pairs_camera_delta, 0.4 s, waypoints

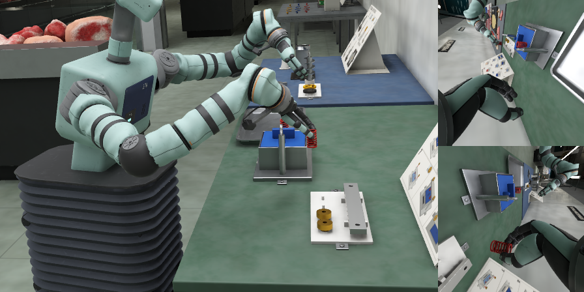R 210 -31 1346, 71 69 12, 15 -32 94, 18, tips 13 25 104, 20 55 105, 5 55 105. L 251 -219 1757, 66 70 25, -3 -31 95, 22, tips 13 -22 105, 20 -56 105, 6 -57 106. Base. Camera 558, -6 -95 -31

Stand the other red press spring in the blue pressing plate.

R: position x=-42 y=-73 z=+119 rotation rx=+0.3 ry=-0.3 rz=+0.3 grip=-14 thumb thumb_x=+1 thumb_y=+13 thumb_z=-4 index index_x=-1 index_y=-7 index_z=-2 middle middle_x=+0 middle_y=-7 middle_z=-2 | L: position x=+0 y=+0 z=+0 thumb thumb_x=+0 thumb_y=+0 thumb_z=+0 index index_x=+0 index_y=+0 index_z=+0 middle middle_x=+0 middle_y=+0 middle_z=+0 | base forward=+0 left=+0 turn_left=+0.0
